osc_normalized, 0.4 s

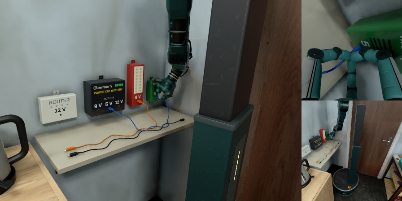R 378 -386 89, 56 -17 -81, 22 -92 34, 0, tips 0 -10 138, 4 2 136, -9 5 138. Base. Camera -286 631 433, 56 -78 -29, -80 -59 5

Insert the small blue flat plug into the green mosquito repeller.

[-0.038, 0.005, -0.003, 0.000, 0.000, 0.000, 0.83, 0.000, -0.007, 0.007, 0.005, 0.006, 0.014, -0.014, 0.007, 0.015, 0.001, 0.000, 0.001]
